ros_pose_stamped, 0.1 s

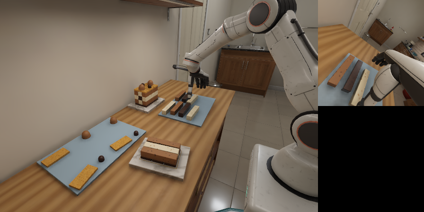R 576 -484 84, -1 -10 -100, -3 -100 10, 136, tips 22 -24 171, 30 157 172, 6 157 173, -18 158 168, -39 151 143. Base. Camera 261 506 509, 46 -75 -47, -85 -52 -1
pose: {position: {x: 0.5761, y: -0.4838, z: 0.0839}, orientation: {x: 0.999, y: -0.013, z: -0.005, w: 0.048}}
gripper: {position: 0.1363}
thumb: {thumb_x: 0.0216, thumb_y: -0.0237, thumb_z: 0.1709}
index: {index_x: 0.0300, index_y: 0.1566, index_z: 0.1724}
middle: {middle_x: 0.0057, middle_y: 0.1566, middle_z: 0.1733}
ring: {ring_x: -0.0181, ring_y: 0.1577, ring_z: 0.1685}
little: {little_x: -0.0393, little_y: 0.1513, little_z: 0.1430}
base: {forward: 0.0000, left: 0.0000, turn_left: 0.000}

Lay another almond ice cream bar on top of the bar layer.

pose: {position: {x: 0.5653, y: -0.4513, z: 0.0873}, orientation: {x: 0.999, y: -0.011, z: -0.006, w: 0.040}}
thumb: {thumb_x: 0.0211, thumb_y: -0.0231, thumb_z: 0.1709}
index: {index_x: 0.0299, index_y: 0.1571, index_z: 0.1718}
middle: {middle_x: 0.0058, middle_y: 0.1560, middle_z: 0.1734}
ring: {ring_x: -0.0180, ring_y: 0.1574, ring_z: 0.1686}
little: {little_x: -0.0404, little_y: 0.1554, little_z: 0.1400}
